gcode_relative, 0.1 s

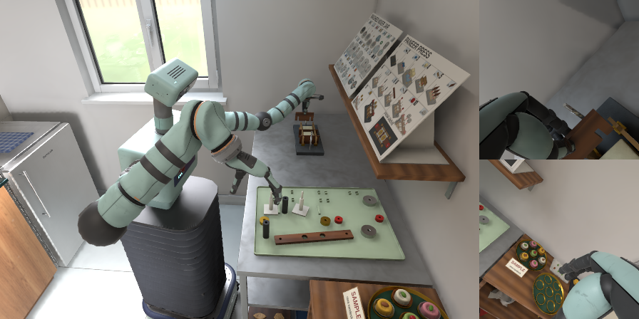R 455 -326 437, 0 0 -100, 100 0 0, 81, tips 13 -10 103, 18 89 104, 3 90 105. L 476 718 143, 1 0 -100, 20 -98 0, 1, tips 13 -31 104, 19 -44 106, 5 -44 104. Base. Camera 580 -806 874, -25 78 -57, 96 28 -4

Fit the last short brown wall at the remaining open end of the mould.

T2 G91 G1 X5.4 Y1.2 Z-3.8 A0.1 B0.1 C-0.1 S0.0
